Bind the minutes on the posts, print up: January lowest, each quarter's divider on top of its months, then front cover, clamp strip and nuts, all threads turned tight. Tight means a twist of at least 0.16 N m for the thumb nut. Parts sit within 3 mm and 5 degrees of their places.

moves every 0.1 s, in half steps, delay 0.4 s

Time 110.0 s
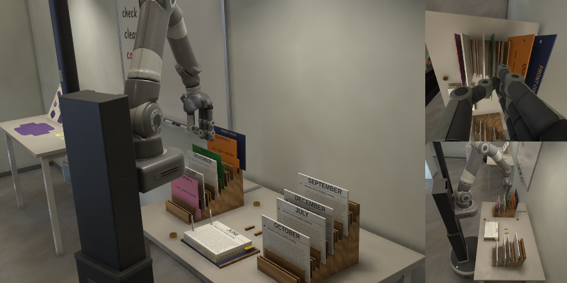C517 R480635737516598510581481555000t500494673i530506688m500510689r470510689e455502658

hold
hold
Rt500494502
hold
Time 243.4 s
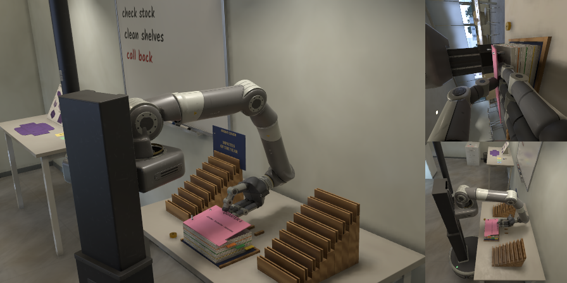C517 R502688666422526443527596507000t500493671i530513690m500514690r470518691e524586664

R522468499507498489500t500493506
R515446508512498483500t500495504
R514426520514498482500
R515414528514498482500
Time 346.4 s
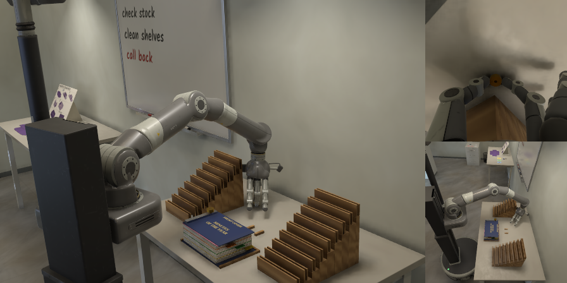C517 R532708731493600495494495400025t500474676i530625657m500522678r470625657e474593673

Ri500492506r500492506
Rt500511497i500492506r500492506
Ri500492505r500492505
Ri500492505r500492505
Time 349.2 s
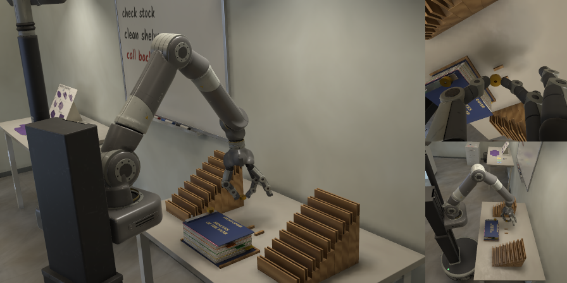C517 R514679682507600494598494521021t500476675i530597676m500520677r470595676e465539634

R447492471500424500500
R445494475498422502500
R444498479498422502500
R446502483500422502500
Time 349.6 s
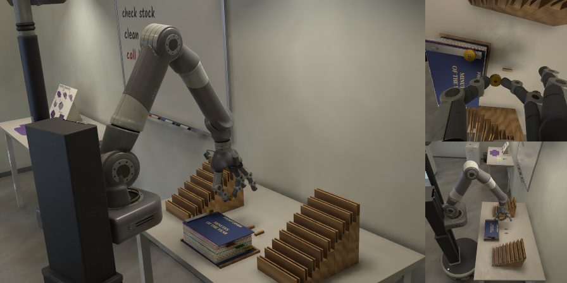C517 R503676674509600500568494573021t500476675i530597676m500520677r470595676e459532623

R443506487500422502500
R445510489500426502500
R451514492500434502500
R463518493500448502500
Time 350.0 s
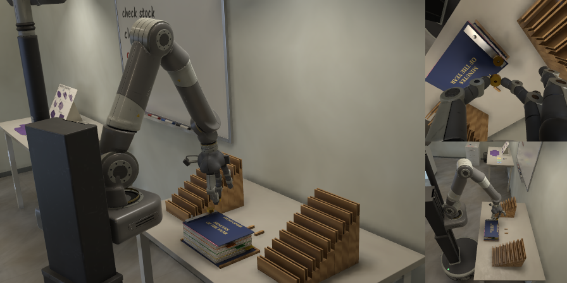C517 R491675669508600504514495599021t500476675i530597676m500520677r470595676e454527615

R476520495500466502500
R488516499500482500500
R494508499
hold
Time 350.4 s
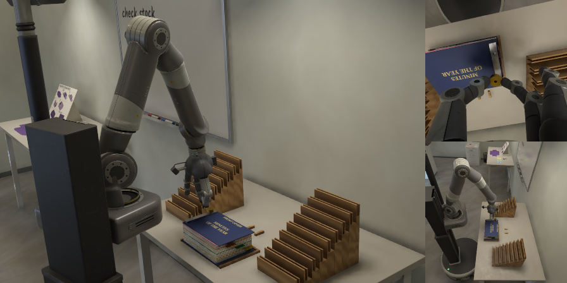C517 R478677666504600508459495591021t500476675i530597676m500520677r470595676e452526611

hold
hold
hold
hold
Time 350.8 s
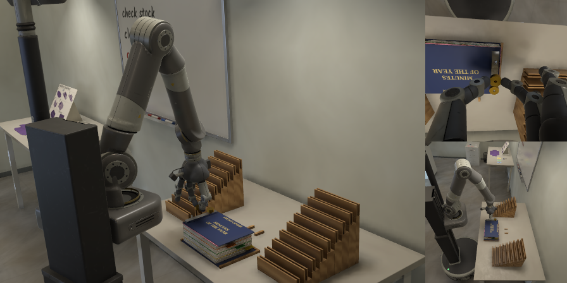C517 R475680666502600508443495582021t500476675i530597676m500520677r470595676e455527612

R500500500
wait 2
R491500493500500502500
R480500485500500504500
R476500483500498504500
R476502483
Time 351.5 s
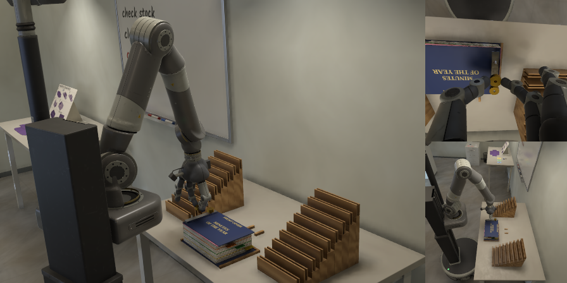C517 R475680666502600508444495583021t500476675i530597676m500520677r470595676e455527612

R483506488500500502500
R489508493500500502500
R495508495
R498508500
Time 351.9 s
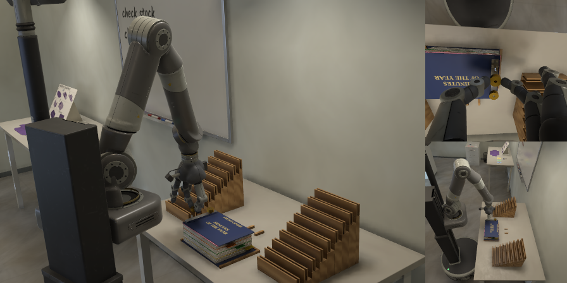C517 R471680663500600508443494582021t500476675i530597676m500520677r470595676e454526611

R500508500
R500508500
R500506500
R500506500
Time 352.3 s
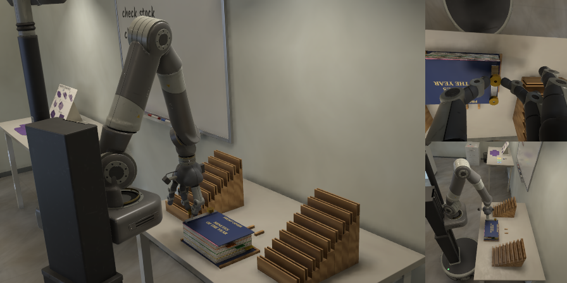C517 R469682661499600508443493582021t500476675i530597676m500520677r470595676e453526611

hold
hold
hold
R500506500
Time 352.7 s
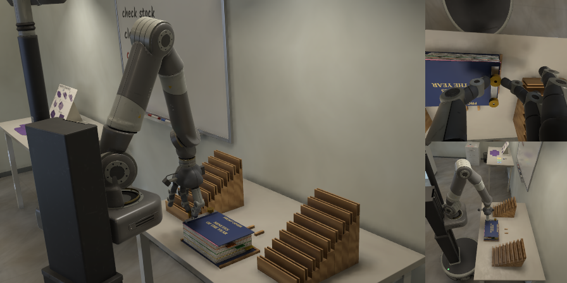C517 R468684661499600507443493582021t500476675i530597676m500520677r470595676e455527612

R498512500
hold
hold
R498504500
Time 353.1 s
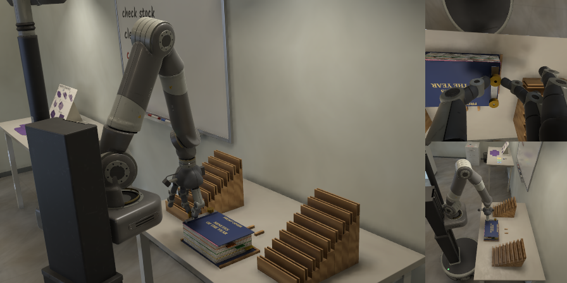C517 R469684661499600508443493582021t500476675i530597676m500520677r470595676e455528613

R500506500
hold
R498504500
hold
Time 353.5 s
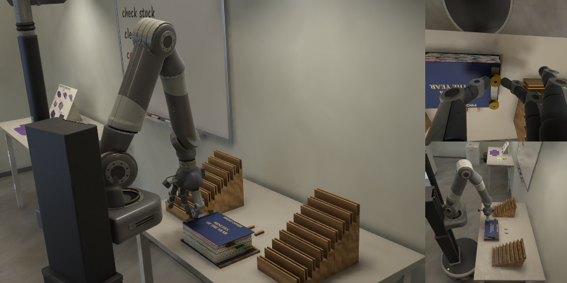C517 R468686661499600508443493582021t500476675i530597676m500520677r470595676e456528614

hold
R498504500498530500500
R500502500498562500500
R500502500500584500500
R500502500500598500500
R500502500500602500500
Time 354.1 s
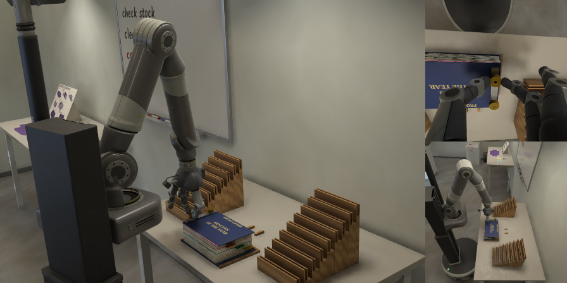C517 R469686661499600508443493582021t500476675i530597676m500520677r470595676e456528614

R502504500500604500500
R502502500500606500500
R502502500500608500500e478502528
R502502500498608500500
